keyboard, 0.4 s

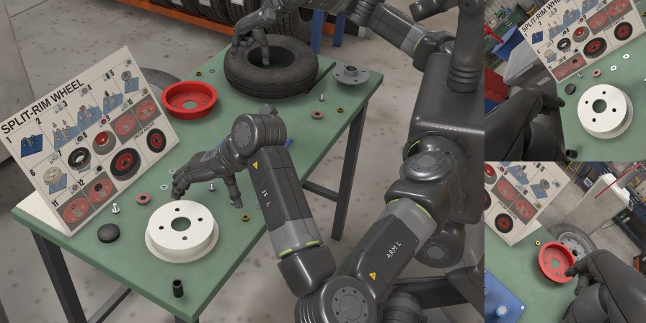R 16 704 1221, 1 100 0, -93 1 37, 55, tips 15 -2 125, 15 92 127, 6 44 74, -10 40 66, -21 39 60. L -63 727 724, 0 100 0, 92 0 -38, 96, tips 15 12 123, 21 -106 124, 4 -106 125, -13 -107 122, -28 -104 102. Base. Camera 940, 0 66 75, 100 0 0

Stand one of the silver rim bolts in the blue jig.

R> a15 f27 s44 x1 thumb 0 3 0 index 0 -3 1 L> d18 f37 s71
